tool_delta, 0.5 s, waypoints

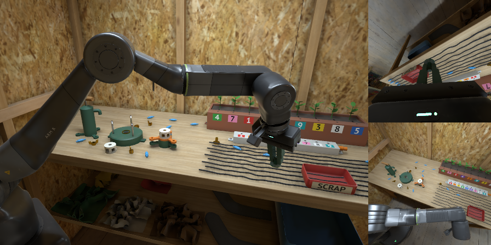R 265 347 579, 27 93 26, -70 0 71, 10. Base. Camera 1341, 0 38 93, 100 0 0

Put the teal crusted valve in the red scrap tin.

R499498503500500500490 B584428501
